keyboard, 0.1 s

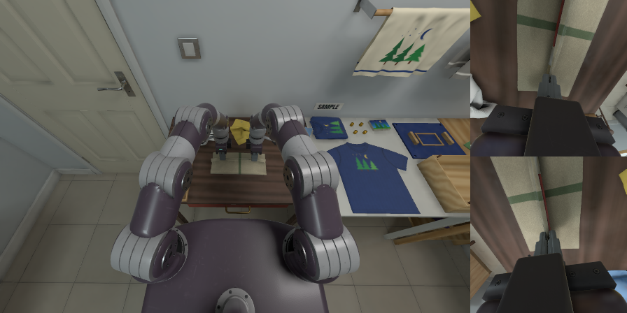R 97 790 495, 0 98 -18, 2 18 98, 6. L -62 790 500, 1 99 -16, -2 -16 -99, 2. Base. Head 0 57. Camera 1618, 0 84 54, 100 0 0

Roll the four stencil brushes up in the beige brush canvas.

R> x2 L> z2
